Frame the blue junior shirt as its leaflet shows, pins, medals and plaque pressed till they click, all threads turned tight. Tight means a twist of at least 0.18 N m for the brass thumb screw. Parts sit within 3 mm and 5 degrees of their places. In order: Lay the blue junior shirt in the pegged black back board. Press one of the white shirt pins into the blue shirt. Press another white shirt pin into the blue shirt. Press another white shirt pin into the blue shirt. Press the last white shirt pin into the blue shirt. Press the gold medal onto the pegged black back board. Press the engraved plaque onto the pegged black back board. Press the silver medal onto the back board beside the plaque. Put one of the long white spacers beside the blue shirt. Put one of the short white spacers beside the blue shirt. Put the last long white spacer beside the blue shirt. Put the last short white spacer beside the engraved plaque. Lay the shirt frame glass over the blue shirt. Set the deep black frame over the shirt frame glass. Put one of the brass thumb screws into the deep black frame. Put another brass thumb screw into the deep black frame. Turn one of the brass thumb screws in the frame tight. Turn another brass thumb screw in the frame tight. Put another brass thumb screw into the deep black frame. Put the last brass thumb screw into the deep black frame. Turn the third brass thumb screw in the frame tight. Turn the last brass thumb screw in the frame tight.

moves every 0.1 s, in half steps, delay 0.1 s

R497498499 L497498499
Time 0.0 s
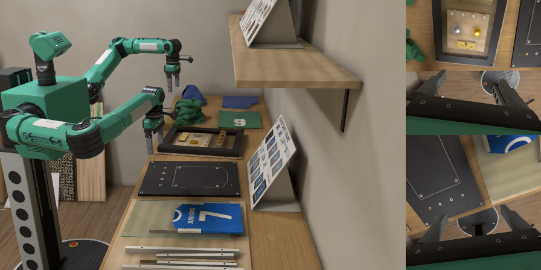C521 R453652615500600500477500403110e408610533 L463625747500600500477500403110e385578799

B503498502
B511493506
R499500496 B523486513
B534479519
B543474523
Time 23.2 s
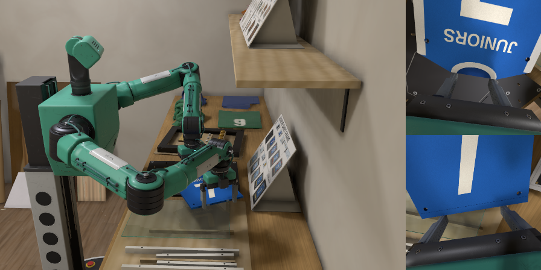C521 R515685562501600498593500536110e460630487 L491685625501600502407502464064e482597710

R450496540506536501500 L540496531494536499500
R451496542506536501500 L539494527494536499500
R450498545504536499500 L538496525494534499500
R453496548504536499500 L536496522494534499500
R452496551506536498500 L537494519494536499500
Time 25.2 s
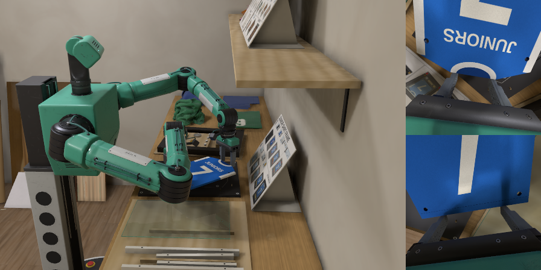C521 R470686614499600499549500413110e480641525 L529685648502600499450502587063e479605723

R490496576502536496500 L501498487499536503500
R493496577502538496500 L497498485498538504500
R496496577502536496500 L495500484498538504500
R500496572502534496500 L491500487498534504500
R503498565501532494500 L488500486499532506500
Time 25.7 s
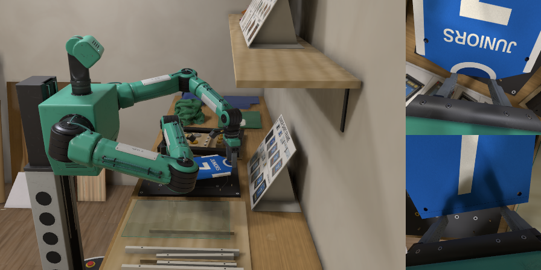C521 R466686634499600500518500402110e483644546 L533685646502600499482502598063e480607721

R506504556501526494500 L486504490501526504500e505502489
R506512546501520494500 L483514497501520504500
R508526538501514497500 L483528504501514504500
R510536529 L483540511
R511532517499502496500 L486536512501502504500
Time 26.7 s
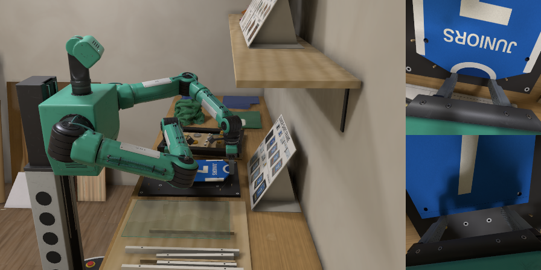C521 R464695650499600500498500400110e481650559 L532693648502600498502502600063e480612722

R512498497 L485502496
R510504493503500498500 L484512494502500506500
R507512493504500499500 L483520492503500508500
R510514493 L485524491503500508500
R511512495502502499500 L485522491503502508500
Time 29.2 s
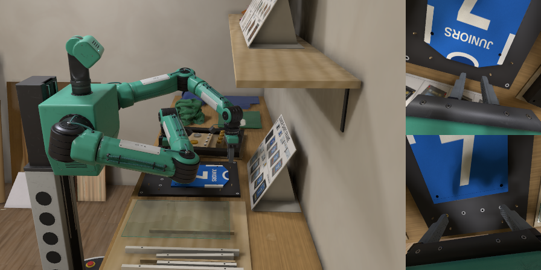C521 R463679646498600502497502400100e484639555 L531684657497600500485500599031e476606728

R497446478500500500460e508456480 L487500549501462502500
R498460465500500500460e506460465 L489498548502462499500
R500472452500500500471e504454452 L489496548502462499500
R500482438e500470438 L489498548500462500500
R501488430e495490427 L487500549500460500500
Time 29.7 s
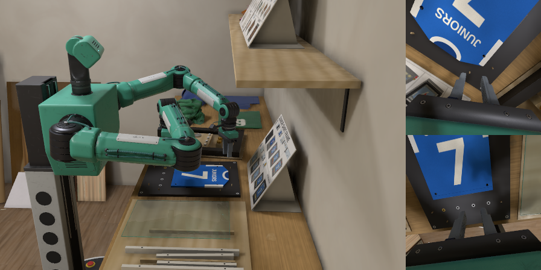C521 R463669638499600502497502400030e486628548 L529684670497600499454499589031e470606737

R501492425 L487498549500462500500
R501492425 L488498551500462500500
R499492426 L490498550502462499500
R499492426 L489498548503462501500e477494523
R500492423 L487498549501462502500
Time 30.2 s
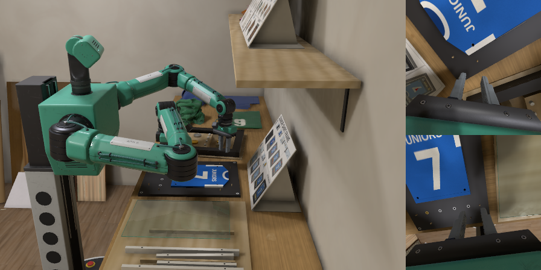C521 R464667616499600503497503400030e482627524 L526684685498600499423499563031e461606748

R501492422 L487498549500462500500
R501492425497502499500 L488498551502462499500
R499492426 L490498550502462499500
R501490425 L489498548500462500500
R500492423 L487498549500462500500
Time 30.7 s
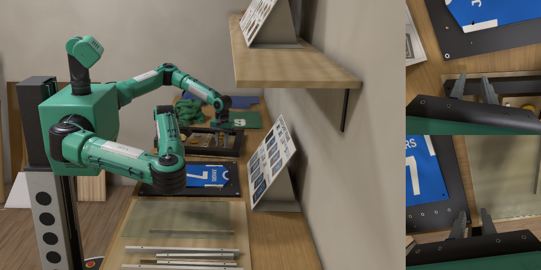C521 R465665598499600502497502400030e475627508 L523684698499600498406500535031e453606754

R500492423 L488496551500462500500e473498520
R501492425 L488498551500460500500
R501492425 L489498548503460501500
R501492425 L489500548503462501500
R501492425 L490498550500462500500
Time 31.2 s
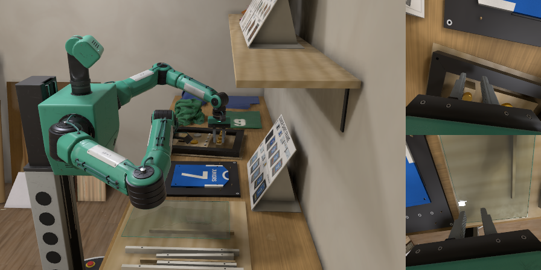C521 R466663577499600502497502400030e461626487 L520684712499600499400499499031e445607761

R501492425 L488498551500462500500
R499492426 L488496551500462500500
R501492425 L488498551501462502500
R501492425 L488498551503462501500e481502510
R501492425 L488498551502462499500e476496511
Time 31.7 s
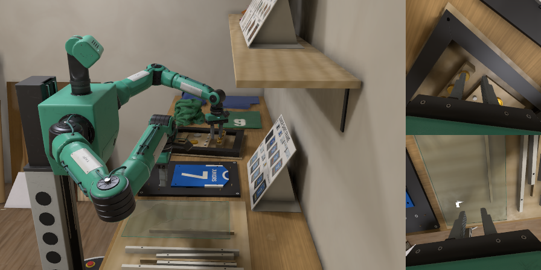C521 R466661557499600501497501400030e442625470 L518684726499600498407499463031e436609766

R501492425e425488459 L487498549500462500500e476502511
R501492425499502498500 L487498549501462502500
R501490425 L488498551501462502500
R501492425 L490498550500462500500
R501492425 L488498551502462499500
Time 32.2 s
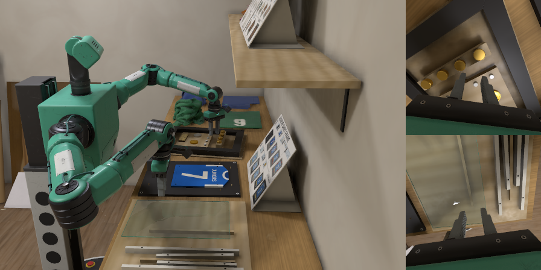C521 R467659537500600501496501400030e421622459 L515684740500600499426499432031e429610770

R502492427 L488500551502462499500
R500492428 L488500551500462500500
R500492428 L488498551501462502500
R501492432499500498500 L488498551501462502500
R500494438 L490498550500462500500
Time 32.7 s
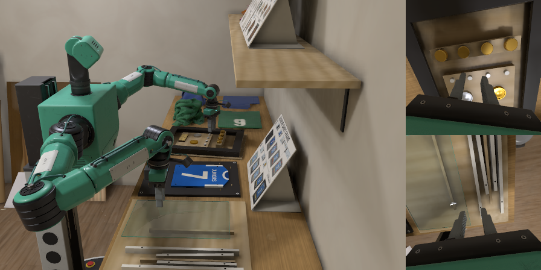C521 R468658517500600501496501400030e403620454 L512684754500600500455499411031e422613772

R501494447 L491498544502466499500e488496503
R501494454 L490500540502470499500
R498496465 L492506539500478500500
R498498472 L490514540500484500500
R500496481 L492514532
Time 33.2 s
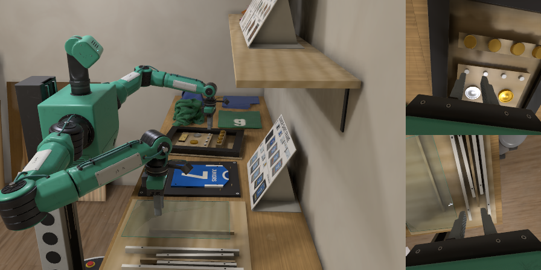C521 R468657505500600501496501400030e393619453 L510686766500600500481500402031e418613773

R498496487 L493512519
R499498491 L496506508
L497500502
hold
hold
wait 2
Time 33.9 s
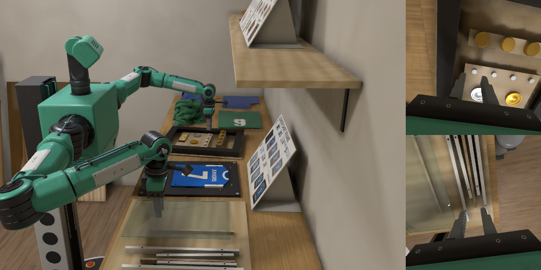C521 R469656502500600500496500400030e391619453 L509688770500600500483500401031e417614774

R497500499 L499498498
hold
L498498497
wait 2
L500512500
L501526497501500502500
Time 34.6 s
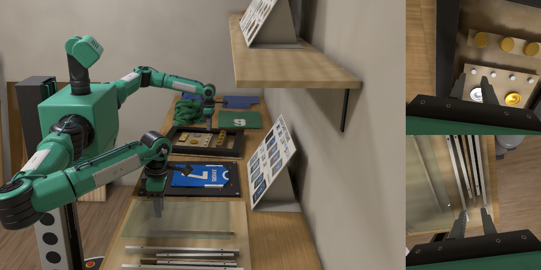C521 R469656502500600500496500400030e391619453 L509689769500600500483500401031e418614774

L501532497
L499530498
L497522499
L497516499
hold
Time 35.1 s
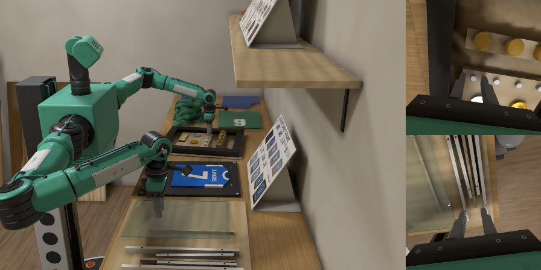C521 R469656502500600500496500400030e391619453 L509696769499600500483500401031e420615773

hold
L497498499500500500468
hold
hold
hold
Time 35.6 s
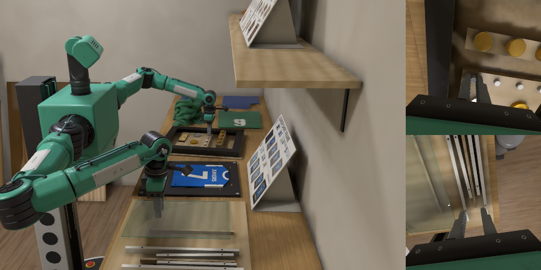C521 R469656502500600500496500400030e391619453 L509697769499600500483500401011e420615773

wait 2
L499482498
L499464498
L498452497
L499448491
L501448476
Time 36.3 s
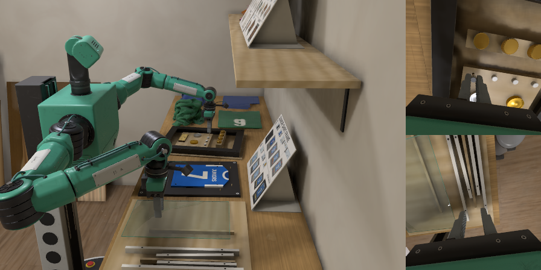C521 R469656502500600500496500400030e391619453 L509690768499600500483500401011e418614774

L501452458e503486498
L503470436500498500500e516484495
L505488417500496500500e523486492
L505498403500496500500e531488489
L507498395500494500500
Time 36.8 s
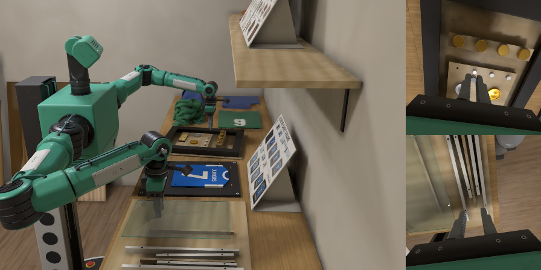C521 R469656502500600500496500400030e391619453 L510682755499600501485501401011e420612773

L506498393
L506500393499496498500
L506500393497496499500e551484476
L506498393498494501500e561482469
L506498393500494500500e562482466
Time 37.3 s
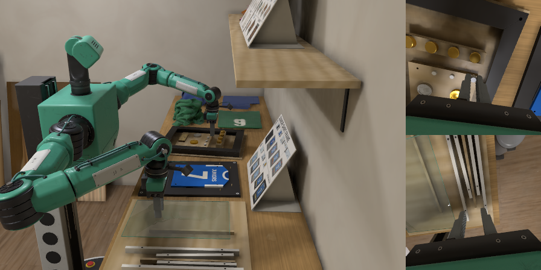C521 R469656502500600500496500400030e391619453 L513682723500600501489501401011e435607766

L506500393499496498500e562484464
L507500395499496498500e563484458
R497498499 L507498395500496500500e566486454
L506498393500496500500e567488449
L506500393497496499500e565488445
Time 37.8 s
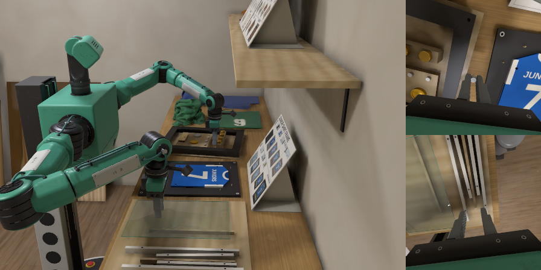C521 R469656502500600500496500400030e391619453 L515682697500600501494501400011e449604758

L505508403497496499500e562494442
L504516416500496500500
L502530438
L502536460
L501530480
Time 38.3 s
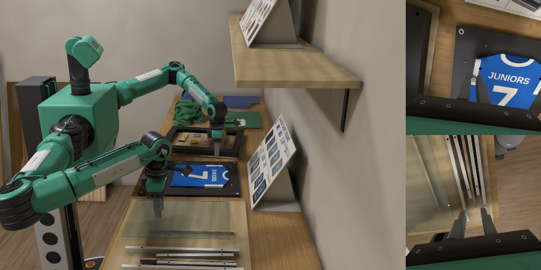C521 R469657502500600501496501400030e390619453 L517686672500600502497501400011e464603743

L499520491
L498510497
hold
hold
hold
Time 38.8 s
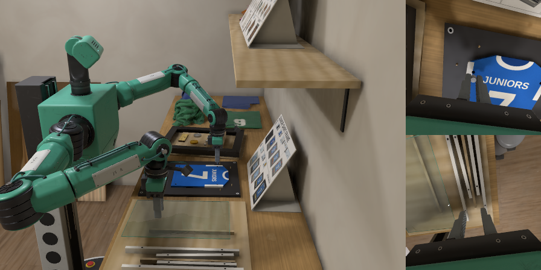C521 R469656502500600501496501400030e390619453 L518691669500600501497501400011e467605741

hold
hold
L498498504
hold
L498498504
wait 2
L498510501
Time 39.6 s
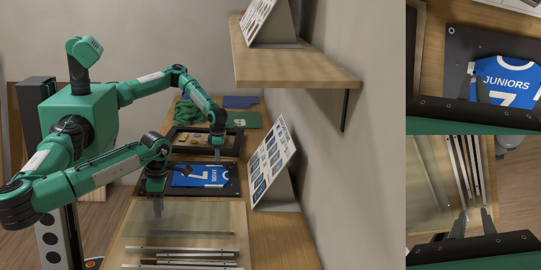C521 R469656502500600501496501400030e390619453 L517691670500600501497501400011e467605741

L498518501
L498520501
L497520499
L497520499e507508493
L499520503e506504494
